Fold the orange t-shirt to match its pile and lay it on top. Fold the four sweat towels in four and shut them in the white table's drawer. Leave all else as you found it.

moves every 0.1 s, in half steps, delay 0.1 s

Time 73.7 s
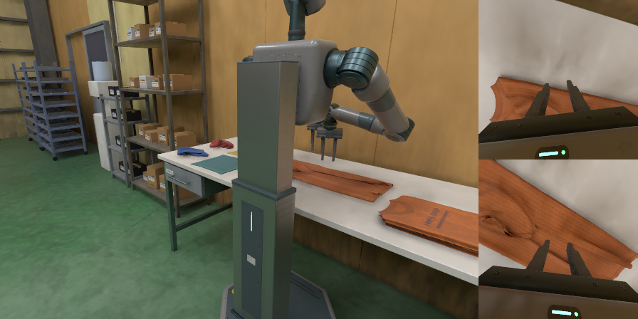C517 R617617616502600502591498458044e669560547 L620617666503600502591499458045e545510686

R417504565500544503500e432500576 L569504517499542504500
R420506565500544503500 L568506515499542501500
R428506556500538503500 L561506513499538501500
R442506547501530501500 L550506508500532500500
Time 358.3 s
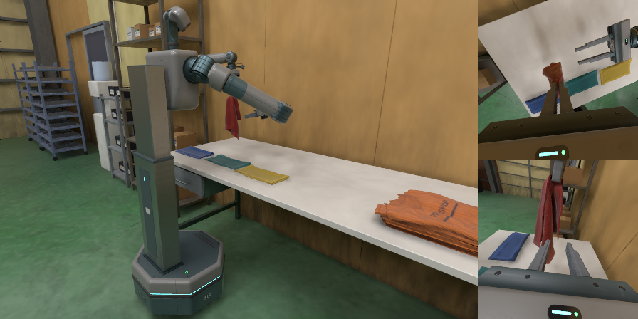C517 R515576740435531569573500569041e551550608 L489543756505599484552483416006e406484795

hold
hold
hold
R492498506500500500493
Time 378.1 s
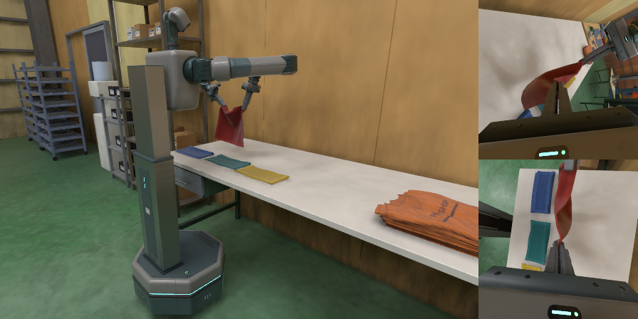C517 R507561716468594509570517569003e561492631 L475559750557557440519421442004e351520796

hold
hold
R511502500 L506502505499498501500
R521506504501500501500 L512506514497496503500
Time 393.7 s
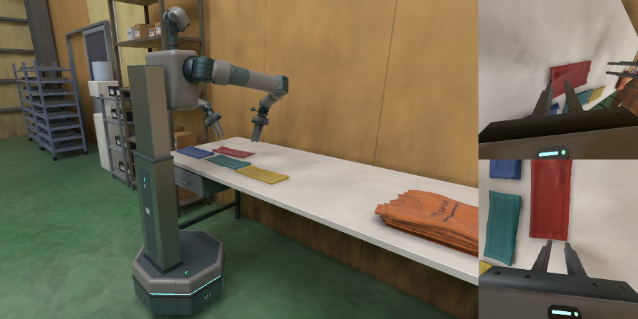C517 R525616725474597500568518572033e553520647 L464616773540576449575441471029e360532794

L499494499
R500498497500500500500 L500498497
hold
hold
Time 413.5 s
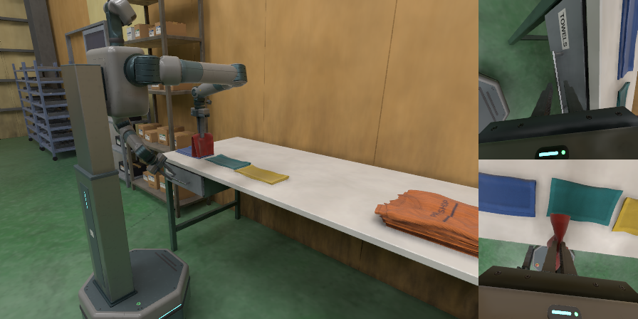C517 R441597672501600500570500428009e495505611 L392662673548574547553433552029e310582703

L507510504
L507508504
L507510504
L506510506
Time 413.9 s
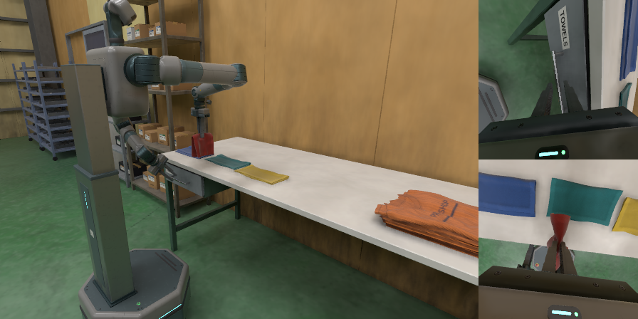C517 R441597672501600500570500428009e495505611 L394664675548574547553433552029e311583703

L506510506
L504508504
L506508503500502500500
L507510504
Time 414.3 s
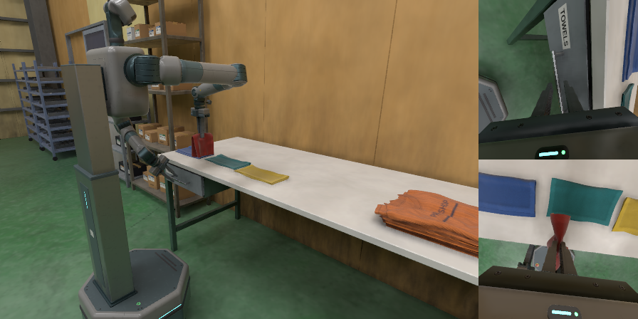C517 R441597672501600500570500428009e495505611 L395666676548574547553433552029e311583702

L506510506
L506510506
L506508506
L507508504
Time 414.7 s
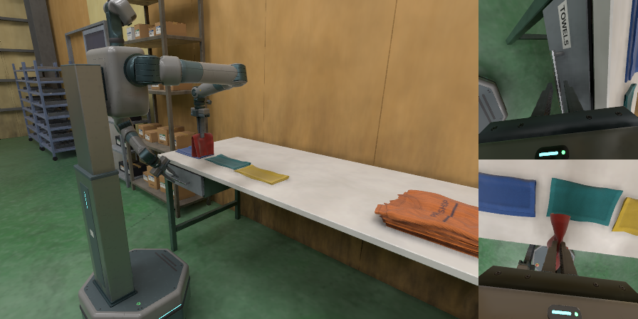C517 R441597672501600500570500428009e495505611 L396668677548574546553433552029e312583703

L506510506
L506510506
L506510506
L507508504
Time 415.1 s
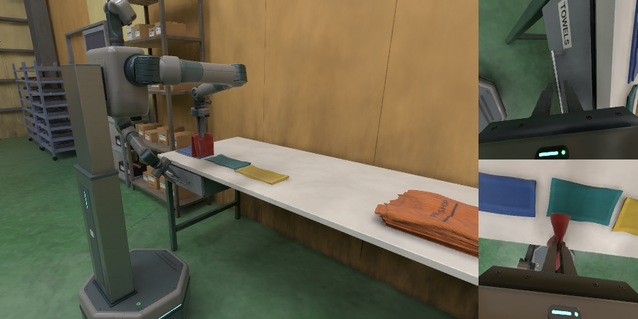C517 R441597672501600500570500428009e495505611 L397670678548574546553433552029e313583702

L506508503
hold
hold
hold
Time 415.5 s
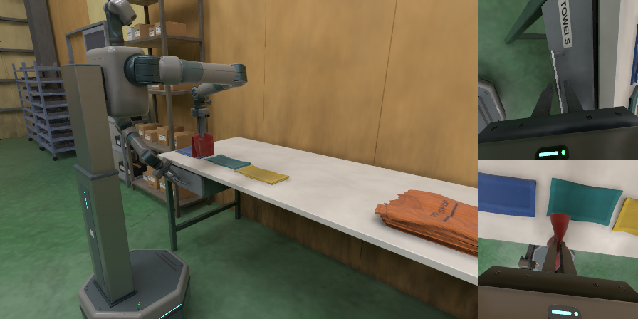C517 R441597672501600500570500428009e495505611 L398671679548574546553433552029e313583702

L499498499500500500471
hold
hold
hold
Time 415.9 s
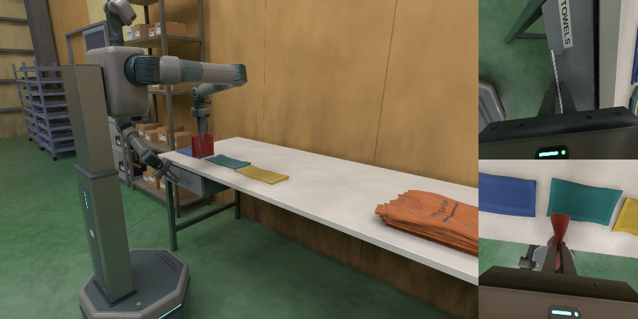C517 R441597672501600500570500428009e495505611 L398671679548575546553433552014e313583702

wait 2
L496498496
L489498489500500503500
L480498480499500504500
L468500469496500507500
L460500458493500510500
L454500455492500511500
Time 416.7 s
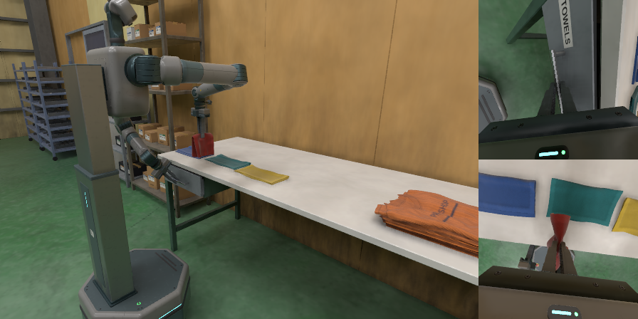C517 R441597672500600500570500428009e495505611 L396671677547575546554434553014e312584702

L456500457492500511500
L457500458492500511500
L457500458492500511500
L456502457492500511500
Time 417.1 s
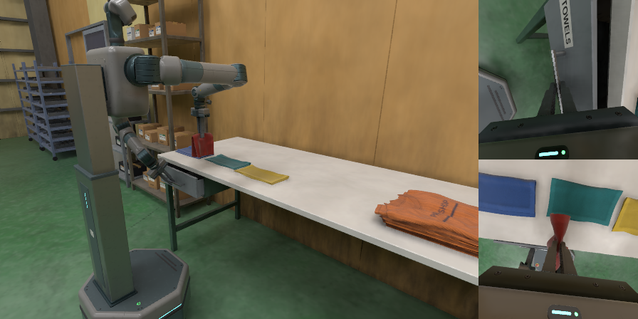C517 R441597672500600500570500428009e495505611 L389671671543580542557440556014e309584700

L456502457492500511500
L456502457492500511500
L456502457490500513500
L456502457489500511500
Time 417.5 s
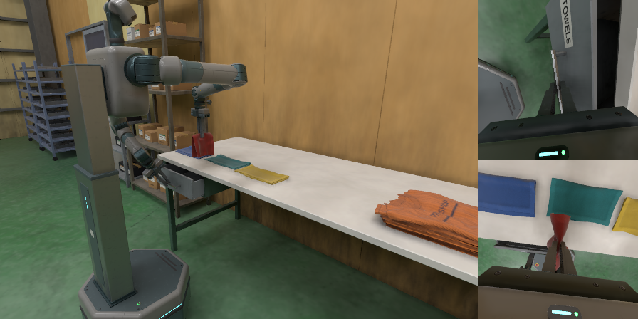C517 R441597672500600500570500428009e495505611 L384671666540583539559444558014e307585699

L456502457489500511500
L457502458490502510500
L458502460490502510500
L461502462492502509500
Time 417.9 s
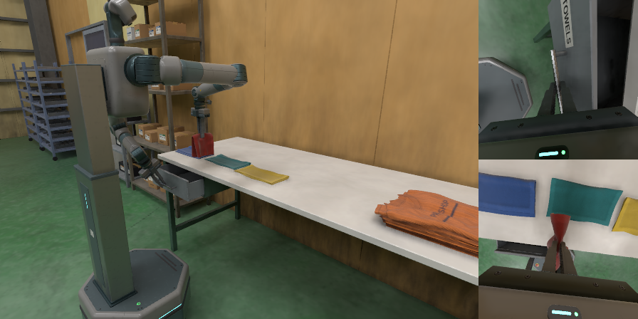C517 R441597672500600500570500428009e495505611 L379671660536587535562450561014e305585698

L468502469494500509500
L477502478496500507500
hold
hold
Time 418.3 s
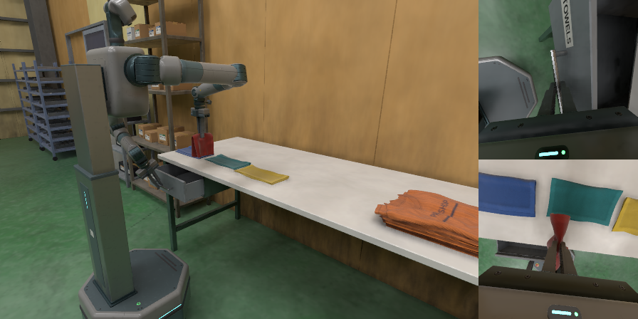C517 R441597672501600500570500428009e495505611 L375671657533589533563453562014e303585697

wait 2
L490502490
L481502482497500506500
L470502471494502509500
L457502458490502510500
L448502450489502511500
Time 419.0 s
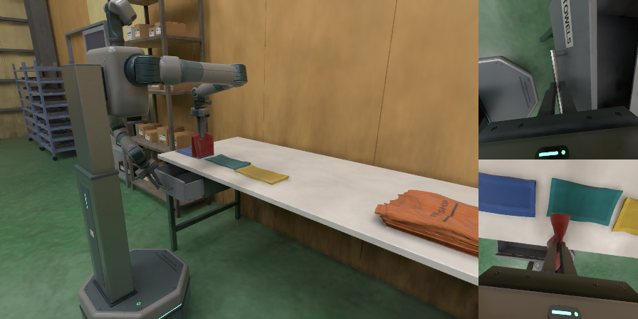C517 R441597672500600500570500428009e495505611 L374671656532589532564455563014e302585697

L443502447487502513500
L441502446489502514500
L441502446489502514500
L441502446489502514500
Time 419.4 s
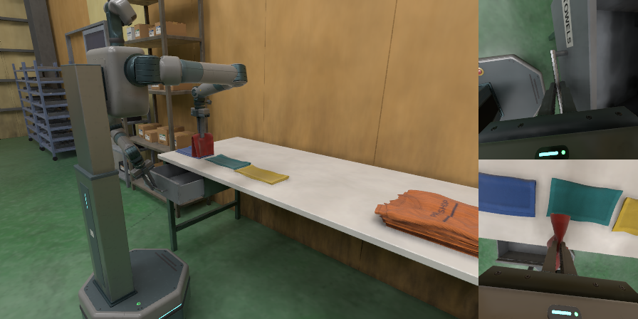C517 R441597672500600500570500428009e495505611 L367671648527593526566462565013e299586695

L441502446489502514500
L441502446489502514500
L441502446489502514500
L441502446489502514500
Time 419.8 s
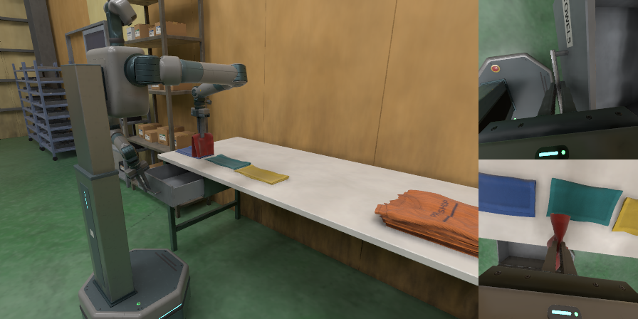C517 R441597672500600500570500428009e495505611 L358671640522596520568470567013e295587692

L441502446489502514500
L441502446489502514500
L446502450490502513500
L453502457492502511500
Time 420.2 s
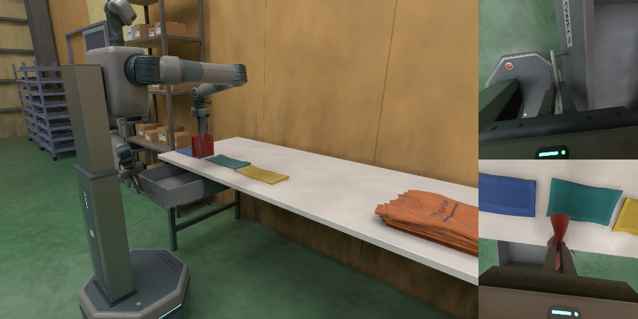C517 R441597672500600500570500428009e495505611 L351671633517597516569477568013e293587690

L466502469
hold
hold
hold
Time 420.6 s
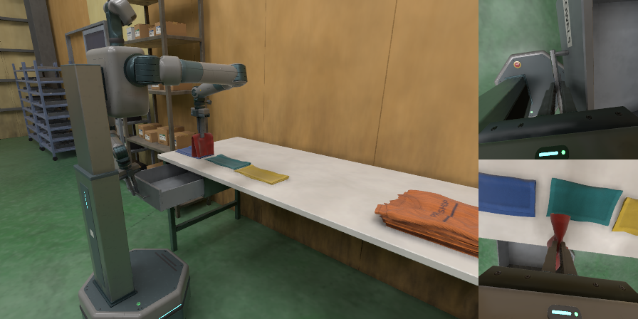C517 R441597672500600500570500428009e495505611 L347671629514598513570480569014e291588688

L486502492
L483502489497500506500
L480502486
L477502483496502507500
L476502482
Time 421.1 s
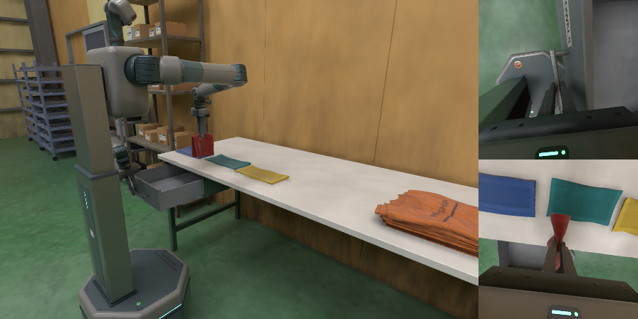C517 R441597672500600500570500428009e495505611 L346671628514598513570481569014e290588688

L476502482496502507500
L476502482
L476502482497502509500
L476502482
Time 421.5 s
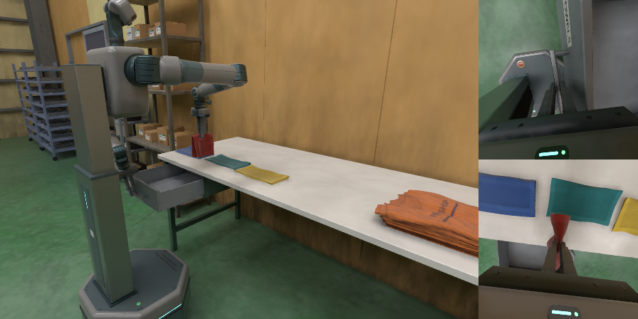C517 R441597672500600500570500428009e495505611 L344671626513598512570482569014e290588687

L476502482497502509500
L476502482
L476502482496502507500
L476502482
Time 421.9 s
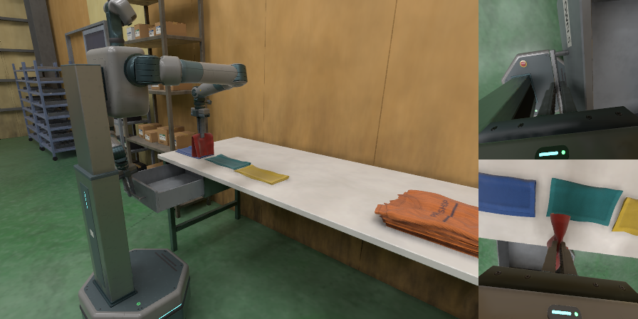C517 R441597672500600500570500428009e495505611 L343671625512599511571484569014e289588686

L476504482496502507500
L476504482
L474504483497502509500
L474504483
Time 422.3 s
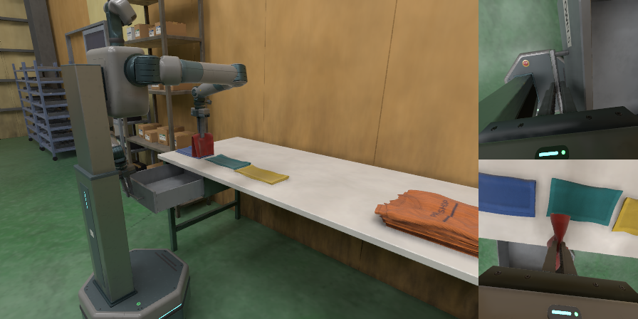C517 R441597672500600500570500428009e495505611 L341671623511599510571486569014e288588685

L474504483497502509500
L474504483e504502501
L474504483496502507500
L474504483
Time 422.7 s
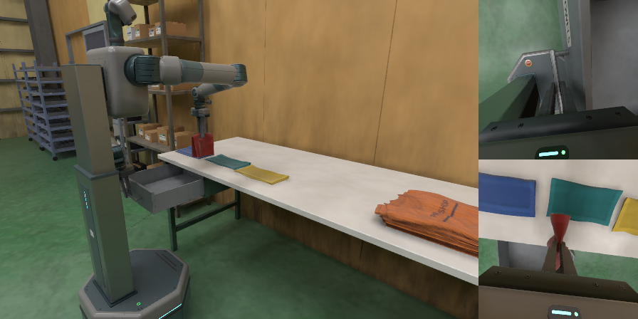C517 R441597672500600500570500428009e495505611 L339671621509599509571487569014e288588684

L476504485
L476504485499502507500
L476504485497502509500
L474504483
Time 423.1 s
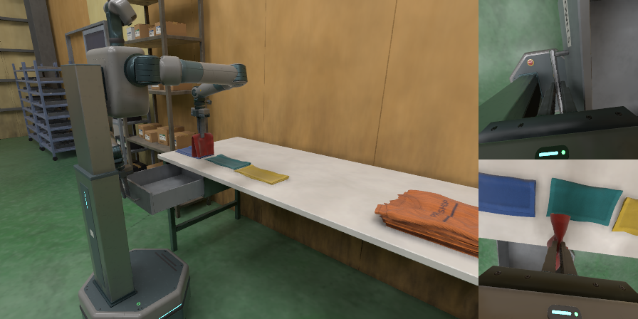C517 R441597672500600500570500428009e495505611 L337671619509599508571488569014e287588684

L474504483
L474504483497502506500
L474502483
L474502483496502507500
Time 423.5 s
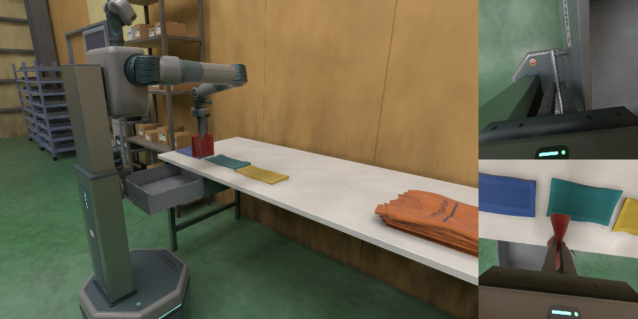C517 R441597672500600500570500428009e495505611 L335671617507599507571490570014e287589683

L474502483
L474502483
L474502483499502507500
L471502481
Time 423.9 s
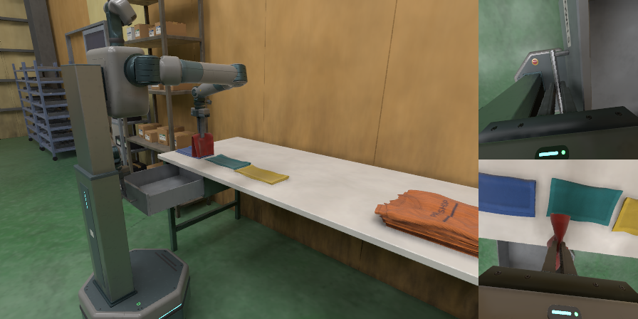C517 R441597672500600500570500428009e495505611 L334671616507600506571491570014e286589682

L467502476497502509500
L497500497500500500500
hold
hold
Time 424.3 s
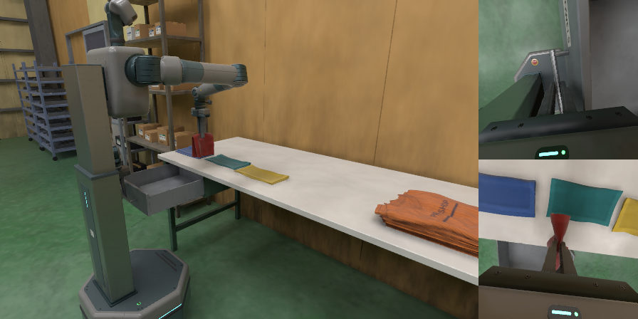C517 R442597672500600500570500428009e495505611 L334671616507600507571490570014e285589682

hold
hold
hold
hold
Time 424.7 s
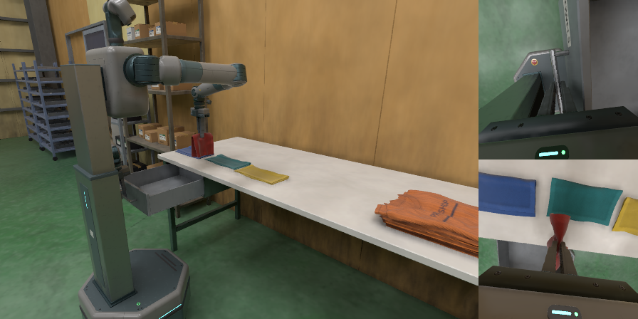C517 R441597672501600500570500428009e495505611 L334671616507600507571490570014e285589682

hold
hold
hold
L497500497
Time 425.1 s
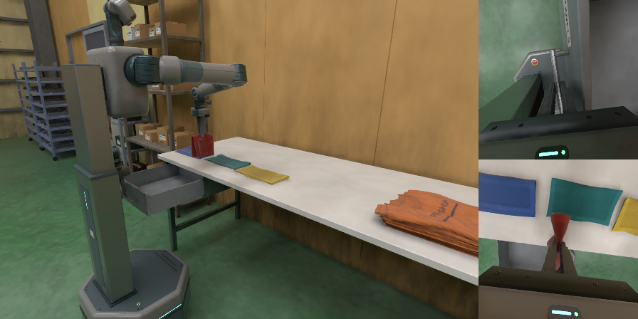C517 R441597672501600500570500428009e495505611 L334671616507600507571490570014e285589682

hold
hold
hold
hold
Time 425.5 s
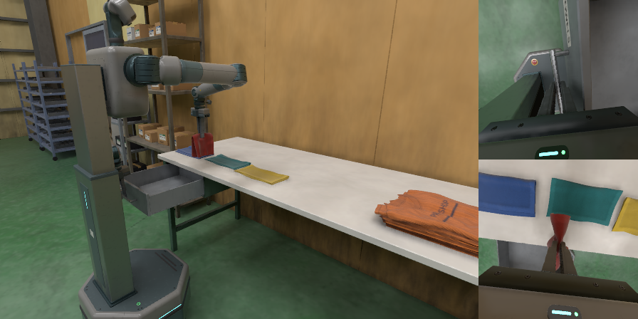C517 R441597672501600500570500428009e495505611 L334671616507600507571490570014e285589682

hold
L497500497500500500510
hold
hold
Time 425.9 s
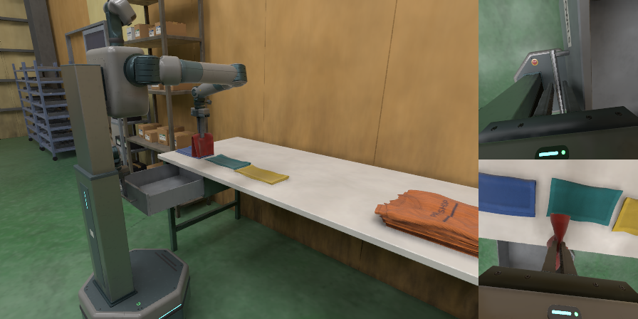C517 R441597672501600500570500428009e495505611 L333671616507600507571490570024e285589682

hold
L501498499
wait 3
R499498496 L497470494
R496498493 L494438494499500499500
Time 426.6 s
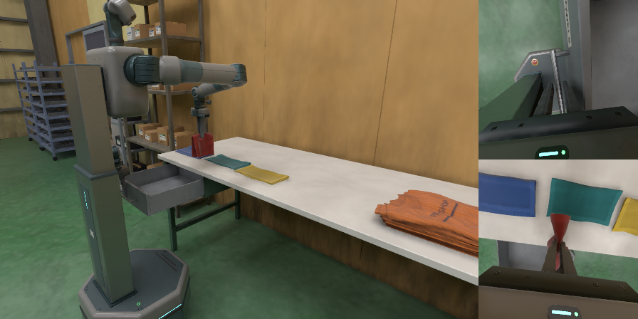C517 R441597672501600500570500428009e495505611 L333671616507600507571490570024e285589682

R496496490 L490408499494498494500
R494496486 L485398507490496487500e457456542
R497498483 L478406517481492479500
R498498482 L472422526476490473503
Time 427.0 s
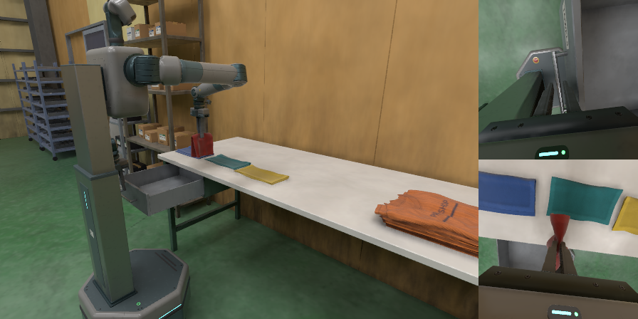C517 R441597671501600500570500428009e495505611 L332659616510599504570490571024e281585684

R498500479 L467438537471486472500
R495498479 L467448546469482472500
R494500477 L471458556467478476500
R494502477 L478466565466476481504
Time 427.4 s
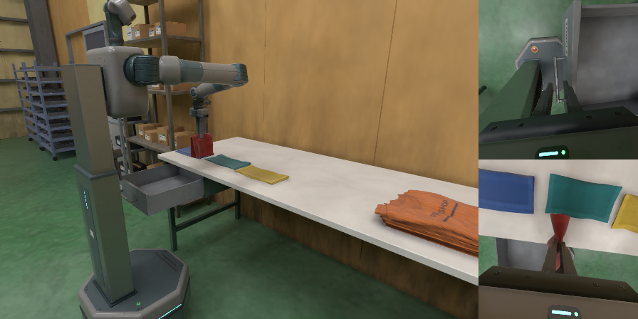C517 R440597668501600500570500428009e496505609 L327647622525596490563492577027e266566698

R494504477 L488474575464474485500
R494504477 L497478583466472489500
R491504477 L504478588465470493500
R488504478 L511478589466470498504
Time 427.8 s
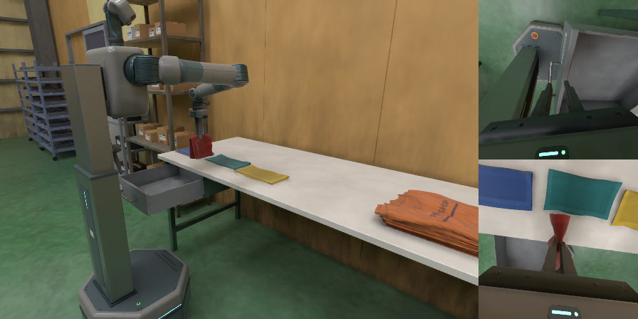C517 R439598664501600500570500428009e497506608 L324642634537590476550503586031e256540709

R486504478 L522476589469468503500
R481504476 L535472587473466510503
R477504475501500501500 L548466586479464516500
R476506473504500504500 L555464584482464519503
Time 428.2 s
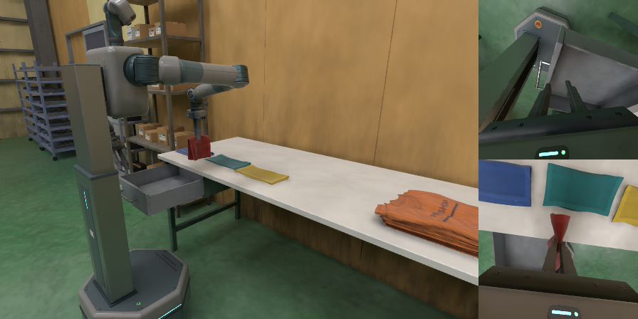C517 R437598661501600500570500428009e498507607 L327639650541585467533520592038e255524715

R473506471506500506500 L562462583485464521500
R471504469506502508500 L565462583486464526503
R470504471507502510500e510512481 L570460585489462526500
R470502471509500511500 L573460585490464527503
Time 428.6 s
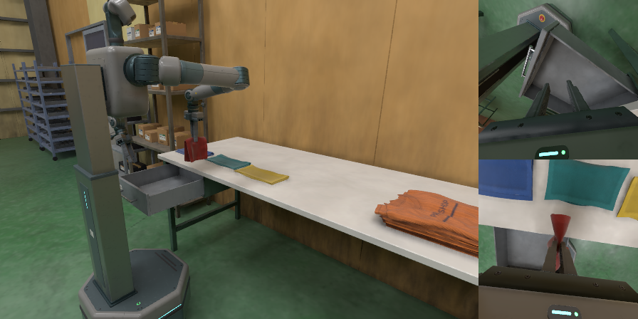C517 R432600656497600503570504428009e499510604 L339632667537587467506533594044e258518720

R467504471511500511500 L576462585492464526500e543502531
R466504469511500511500 L579466588495464526500e553508535
R466506469511500511500 L582472588499466524500e561514537
R467506471513500513500 L585478588500468523504e568520539
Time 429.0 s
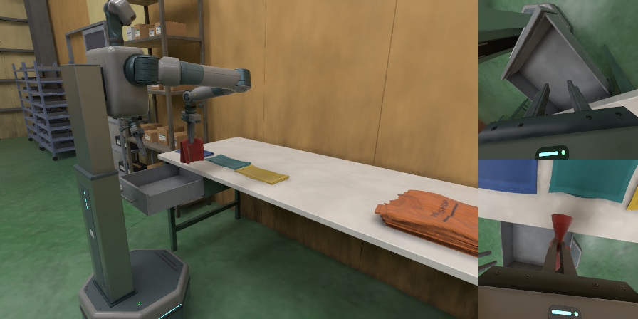C517 R427600652492599508569511429009e500512601 L350626680531590470484536592047e263518723

R469506472513500513500 L587484585502470521500e578524540
R466508472512500514500 L589490586503472520500
R461508476511500511500 L592494584506474520500
R457510481511500511500 L596496582509476517504
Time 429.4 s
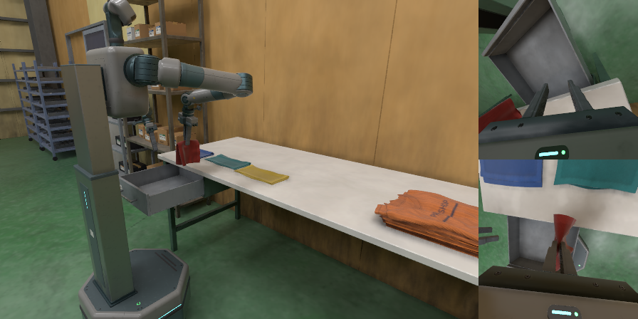C517 R421602648485598515568521430009e502517596 L365624695524594475463533587051e276522730

R452510487513500510500 L599498579512476517500
R449512492513500510500 L597498578512478517500e615522531
R443512498513500510500 L600498575513480518500e622518529
R441516504514500511500 L600498575514480517503e625514524
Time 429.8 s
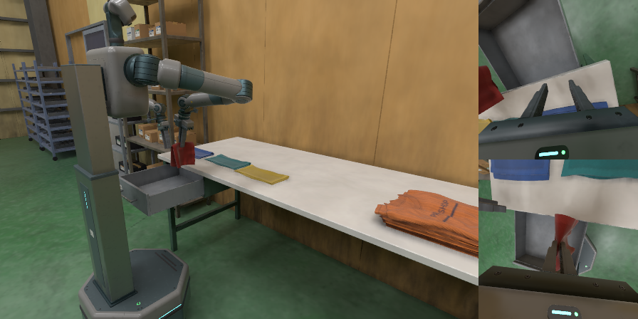C517 R413604646480595522567530432009e501527594 L383624711515597483446523581055e298527737

R438518512517500511500 L601498574514482517500
R437522519519500512500e472560506 L600498575514482514500
R431532536520502514500e468570508 L597506572514484514500
R427542552523500517500e460580503 L591516569513486513500
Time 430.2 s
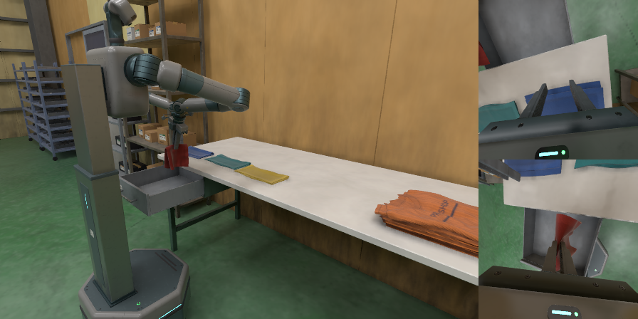C517 R404607648475592529565539434009e498535595 L398624723508599491437512577058e313529739

R422552566523500517500e451590505 L583530561510490510500
R420556573523500517500e445592505 L569542550510492507500
R420562576524502515500e438590509 L553544537509494506500
R420566576523502514500e434588508 L537542528
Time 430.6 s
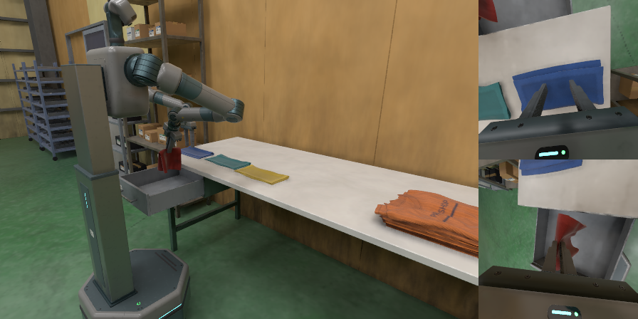C517 R389617660466585541560553440009e487552598 L414629735501600497431503573058e335533737

R423570573520502514500 L523526517504498501500
R427574572517500511500 L510514507
R434578570516500510500e425572511
R437580567514500508500e425562514
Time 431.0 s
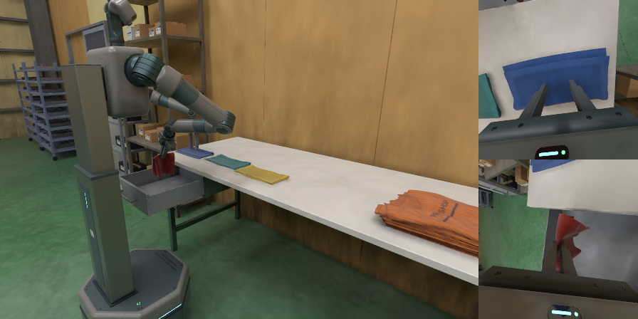C517 R378628671461578549556562445009e478563599 L418634738500600499430501572058e339535736

R448574559511500506500
R461562546509502506500
R478540529
R489518511
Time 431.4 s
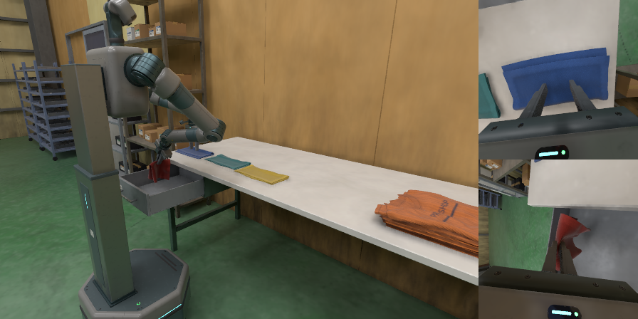C517 R367642682458573554553568449009e464574601 L418634738500600499430500572058e339535736

hold
hold
hold
hold
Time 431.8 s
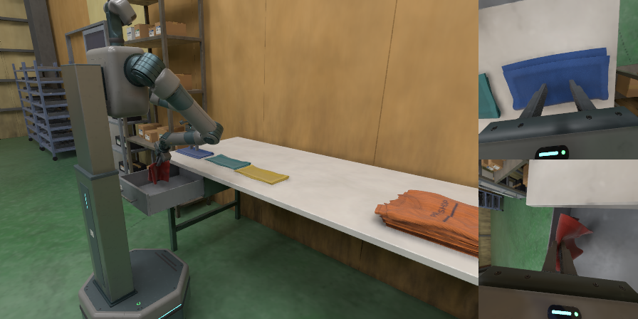C517 R367643683458573554553568450009e464575601 L418634738500600499430500572058e339535736

hold
R500496500
hold
hold
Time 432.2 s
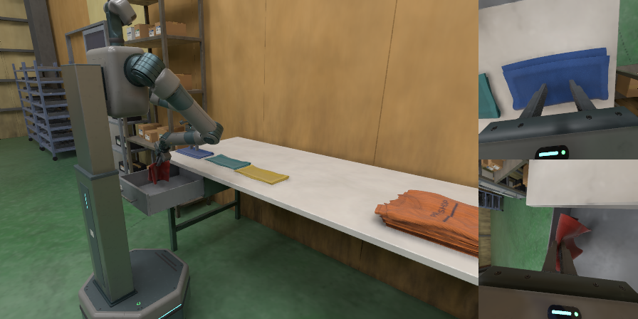C517 R367643683458573554553568450009e464575601 L418634738500600499430500572058e339535736

hold
R500498497
hold
hold
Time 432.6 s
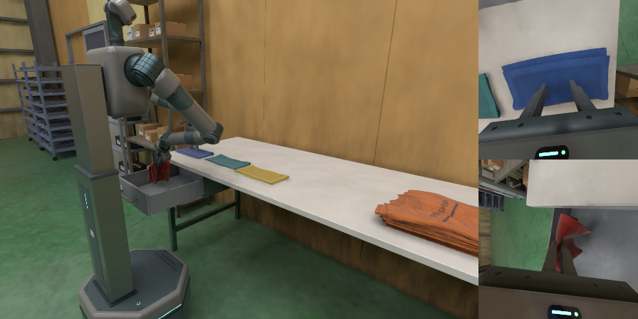C517 R367643684458573554553568450009e464575601 L418634738500600499430500572058e339535736

hold
hold
hold
hold
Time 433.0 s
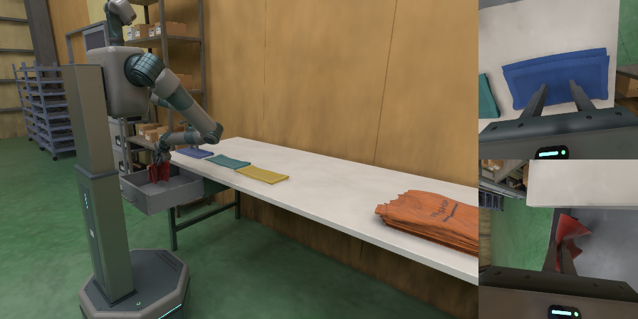C517 R367643684458573554553568450009e464575601 L418634738500600499430500572058e339535736

hold
hold
hold
hold
